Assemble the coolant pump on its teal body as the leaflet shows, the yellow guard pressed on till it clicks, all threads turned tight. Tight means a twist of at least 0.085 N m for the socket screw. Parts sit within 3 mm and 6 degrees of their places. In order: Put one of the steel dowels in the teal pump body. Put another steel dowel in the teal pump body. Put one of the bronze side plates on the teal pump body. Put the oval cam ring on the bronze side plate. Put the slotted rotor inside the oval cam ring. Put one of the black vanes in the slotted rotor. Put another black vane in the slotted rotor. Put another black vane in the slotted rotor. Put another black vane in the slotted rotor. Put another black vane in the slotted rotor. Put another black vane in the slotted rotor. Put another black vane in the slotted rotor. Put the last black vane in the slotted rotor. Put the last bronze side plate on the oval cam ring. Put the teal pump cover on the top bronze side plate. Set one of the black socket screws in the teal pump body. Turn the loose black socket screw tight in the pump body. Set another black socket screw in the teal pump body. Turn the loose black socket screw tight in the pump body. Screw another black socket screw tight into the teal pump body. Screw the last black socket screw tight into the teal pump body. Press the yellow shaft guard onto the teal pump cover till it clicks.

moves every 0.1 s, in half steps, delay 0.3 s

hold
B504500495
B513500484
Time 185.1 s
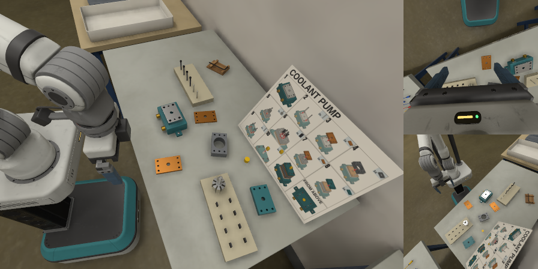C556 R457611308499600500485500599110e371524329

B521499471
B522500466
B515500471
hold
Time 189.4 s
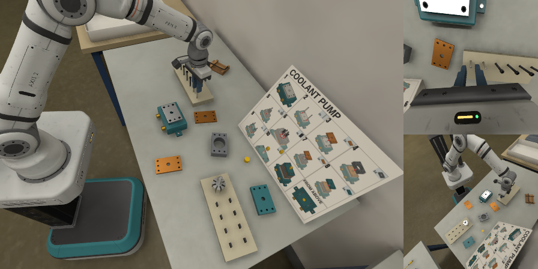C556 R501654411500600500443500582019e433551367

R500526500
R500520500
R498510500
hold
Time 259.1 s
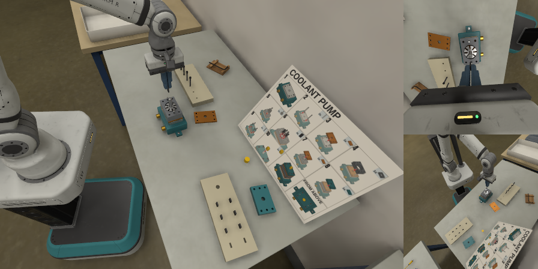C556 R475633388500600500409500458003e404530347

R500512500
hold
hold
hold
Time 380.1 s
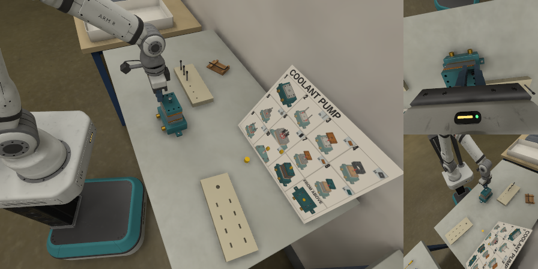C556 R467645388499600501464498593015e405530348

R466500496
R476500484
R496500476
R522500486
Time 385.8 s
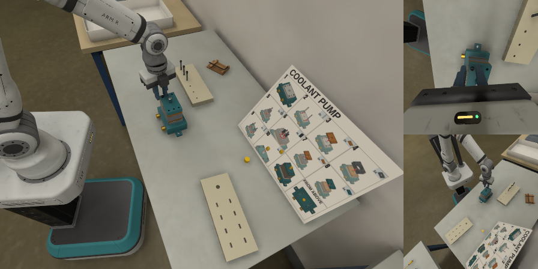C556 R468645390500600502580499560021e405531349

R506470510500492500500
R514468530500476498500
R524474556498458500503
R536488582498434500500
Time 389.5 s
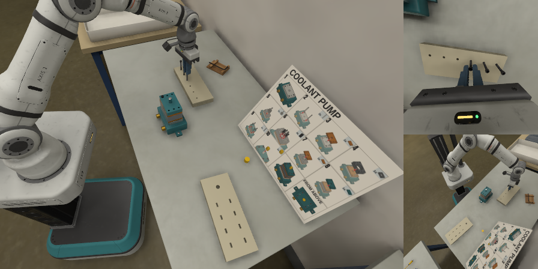C556 R490656439500600500440500580008e430557381

R498452490500494500500
R496446470500482500500
R494442444500472500500
R492442420500460500500
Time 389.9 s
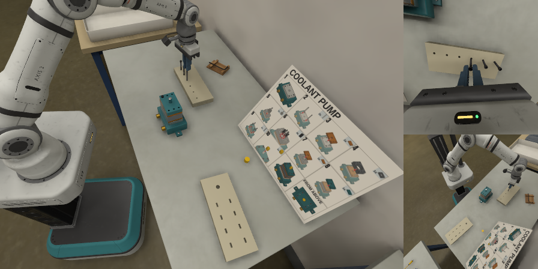C556 R490649438500600500439500579008e428555379

R493444404498450500500
R491448394498442500500
R491454390498440500500
R491458388498440500500
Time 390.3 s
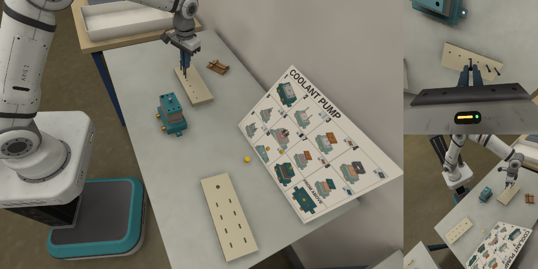C556 R489636425500600501421500562008e423546370

R491462388498442500500
R491470394498448500500
R493480404498456500500
R494498422498468500500
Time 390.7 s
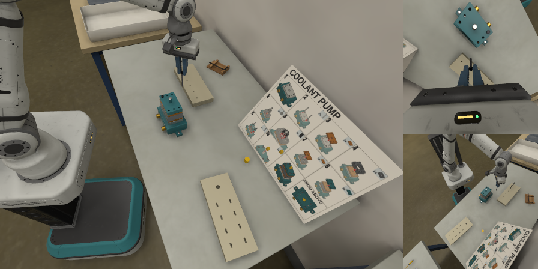C556 R487627401500600501402500522008e414536356

R496512444500478500500
R498520468500486500500
R498520488
R500514496
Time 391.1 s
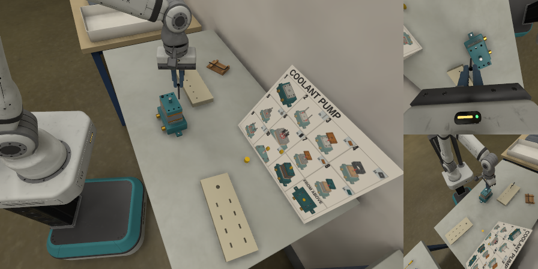C556 R485624382500600501400500492008e407531345

hold
hold
hold
hold
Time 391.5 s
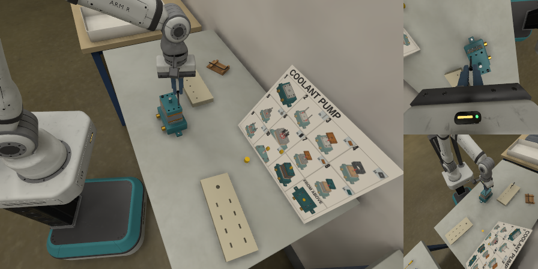C556 R485628379500600501401500488008e407531344

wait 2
R500500498
R500500494
R500502492
R500504496
R500506500
R500506500
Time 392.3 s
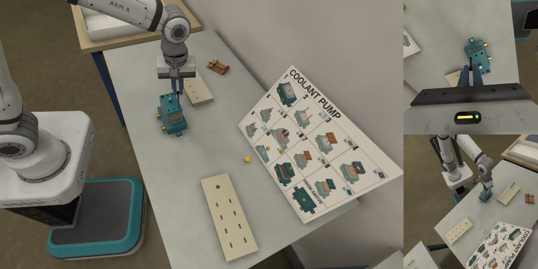C556 R485628378500600501401500488008e407531344

R500508500
R500510500
R500510500
R500510500
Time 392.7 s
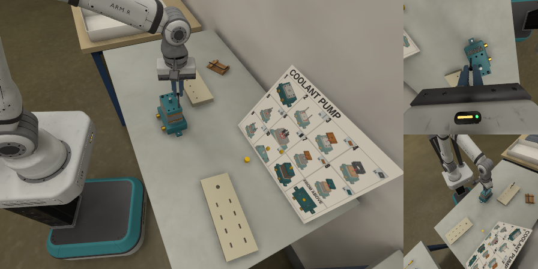C556 R485629378500600501401500488008e408531344

R498510500
R500510500
R500510500
R500512500
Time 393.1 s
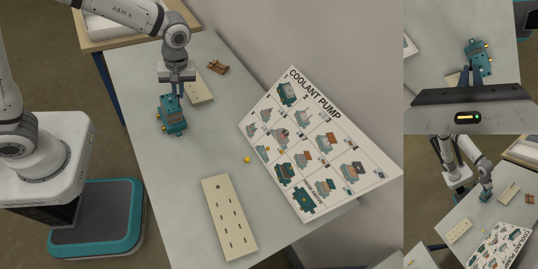C556 R485631378500600501401500488008e409531344

R500510500
R500510500
R500510500
R500510500
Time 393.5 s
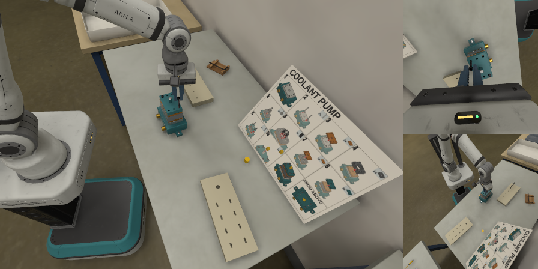C556 R485634378500600501401500488008e410531345

R498512500
R498512500
R500510500
R500510500
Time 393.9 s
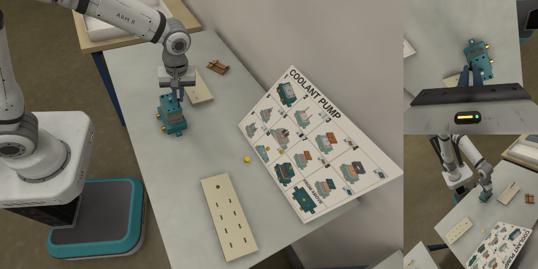C556 R485636378500600501401500488008e411532345

R500510500
R500510500
R500510500
R500510500
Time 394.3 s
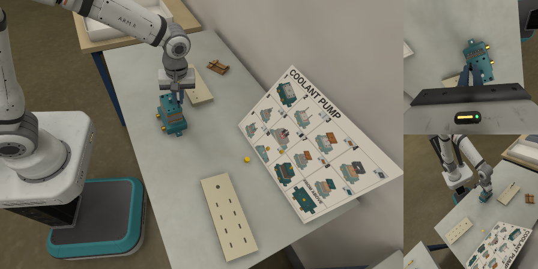C556 R485639378500600501401500488008e412532346

R500510500
R500512500
R498512500
R498510500
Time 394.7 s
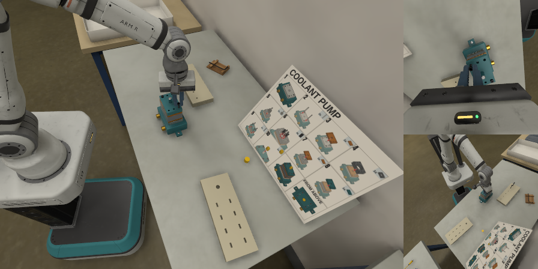C556 R485641378500600501401500488008e413533346

R500510500
R500508500
R500506500
R500500500
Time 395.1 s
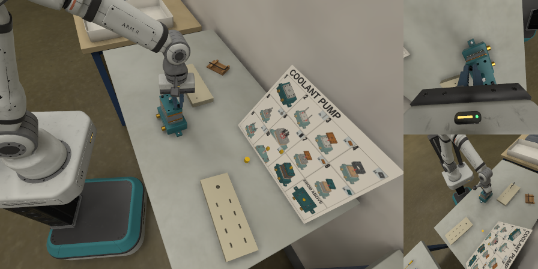C556 R485644378500600501401500488009e414533347

hold
hold
hold
hold
hold
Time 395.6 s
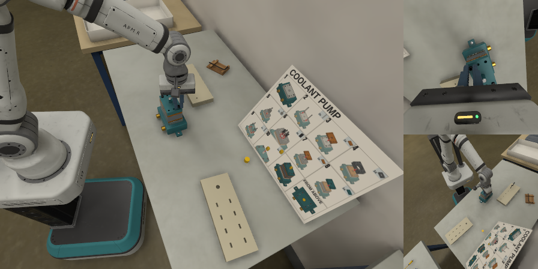C556 R485644378500600501401500488008e414534347

R498500500500544500500
R498500500500590500500
R498500500500608502500
R498500500502610502500
R496500500502610502500
R496500500502610502500
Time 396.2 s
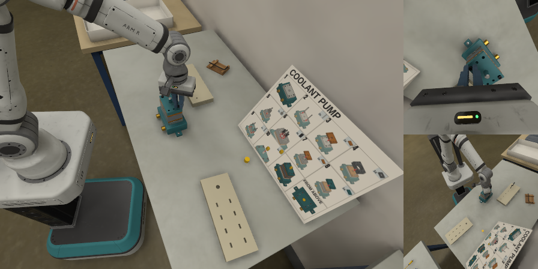C556 R485644378501600500405500531008e414534347

R496500500502610502500
R496498500502602502500
R496498502502564502500
R496498502500524502500
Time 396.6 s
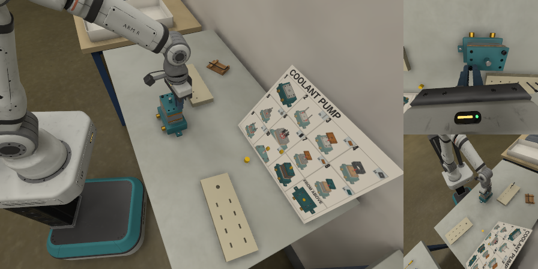C556 R486644378501600500458500591008e414534347

hold
hold
R498498500500500500500
hold
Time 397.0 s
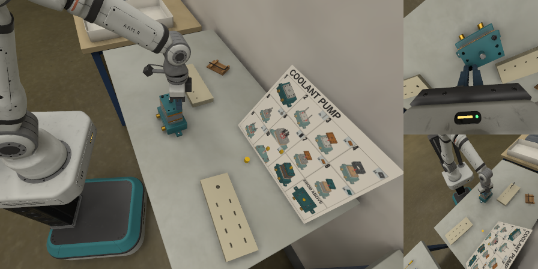C556 R486644378501600500496500600008e414534347

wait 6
R500500500500500500510
R500500500500500500504
hold
hold
hold
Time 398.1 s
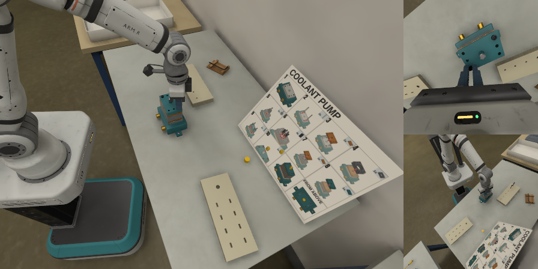C556 R486644378501600500496500600009e414534347

R498500504
R498504508502500502500
R492504510
R484504512
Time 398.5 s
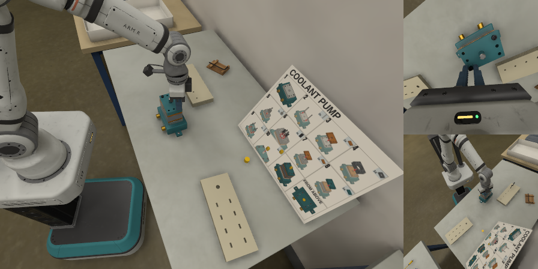C556 R486644378501600500496500600012e414534347

R482502502
R490500484
R508500478
R530500486
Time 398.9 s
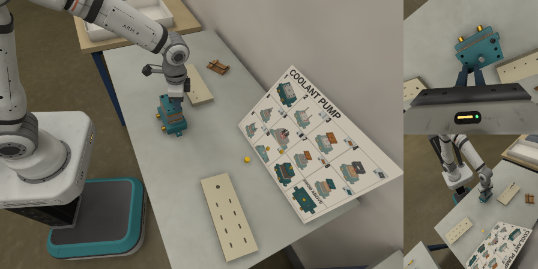C556 R484645378500600500496500600014e414534347

R534500500
R520500516
R492498520
R470498514
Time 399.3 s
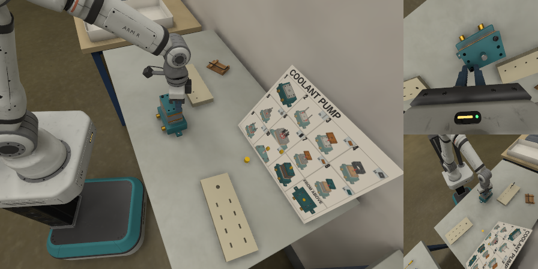C556 R486645377500600502496498600014e415534346

R466498500
R480498484
R506498478
R530500486
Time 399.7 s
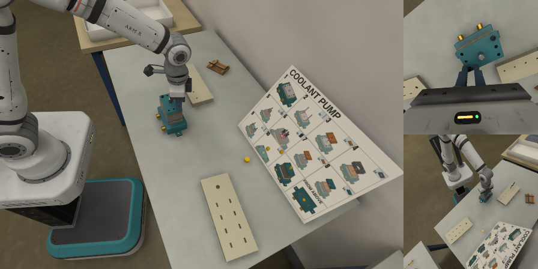C556 R484645378500600500496500600014e415534348

R534500500
R520500516498500500500
R494500520
R470500514
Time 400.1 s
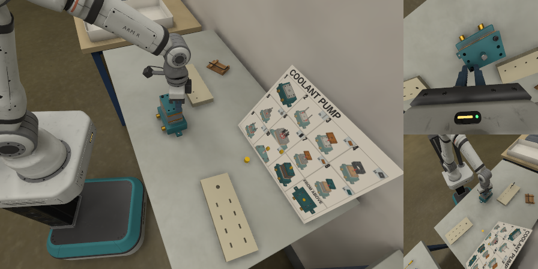C556 R486645377499600502496498600014e415534346

R466500500
R480498484
R506498480
R528500486
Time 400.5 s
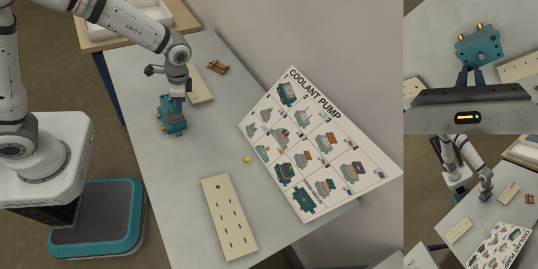C556 R485645378500600500496500600014e415534348

R532500500
R520500516
R494500520
R470500514
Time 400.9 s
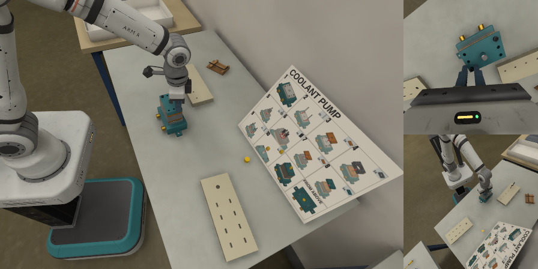C556 R486645377499600501496499600014e415534346

R466498500
R480498484
R506498480
R530500486
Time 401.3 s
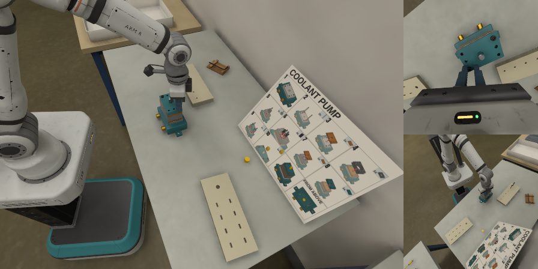C556 R485645378500600500496500600014e415534348

R534500500
R520500516
R492500520
R468500514
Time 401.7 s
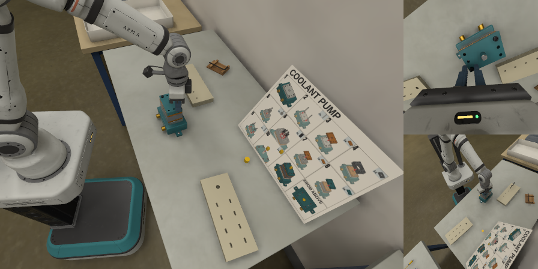C556 R486645377499600501496499600014e415534346

R466500500
R482500484
R508498480
R530500486
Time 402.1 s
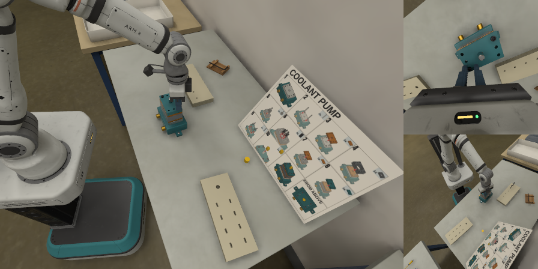C556 R484645378500600500496500600014e415534348

R532500500
R520500516
R494500520
R470500514
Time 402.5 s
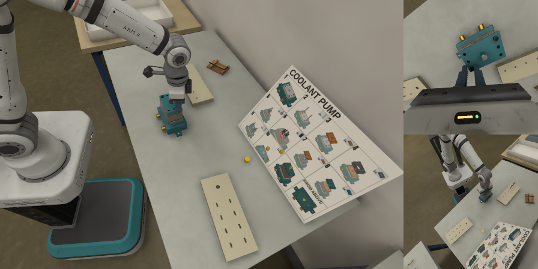C556 R486645377499600501496499600014e415534346

R466498500
R480498484
R506498480
R528500486
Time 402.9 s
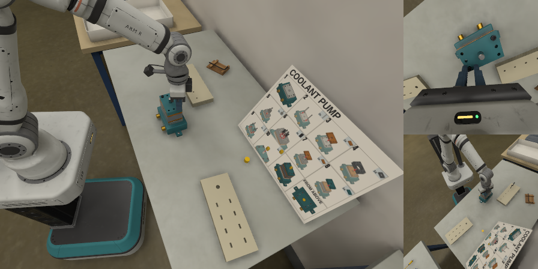C556 R485645378500600500496500600014e415534348

R532500500
R518500516
R494500520
R470500514
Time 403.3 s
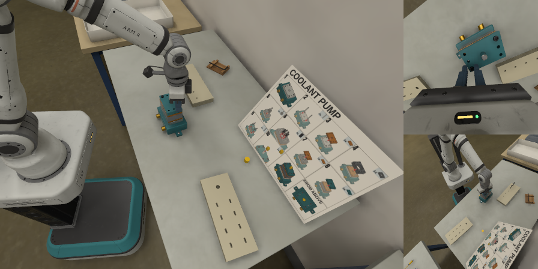C556 R486645377499600501496499600014e415534346

R466500500
R480498484
R506498480
R530500486
